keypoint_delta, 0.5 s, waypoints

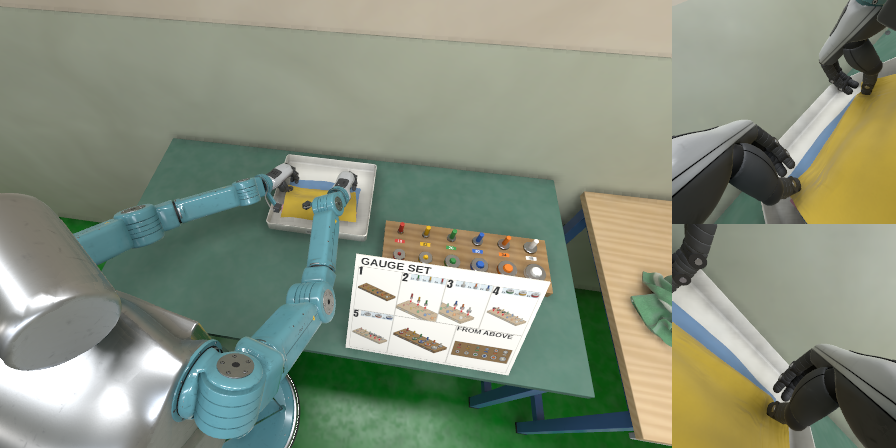R 28 953 704, 25 92 31, 28 -37 89, 13, tips 15 31 124, 21 60 126, 4 58 125. L -163 953 735, 23 93 30, -45 37 -81, 13, tips 15 -31 124, 21 -60 126, 4 -59 125. Base. Camera 1834, -2 86 52, 100 2 0

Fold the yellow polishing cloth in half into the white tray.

R502496508495505486504495512t500495500i500508499m500510500 L503496507493505488506494512t500506500i500492499m500490500 B500500500
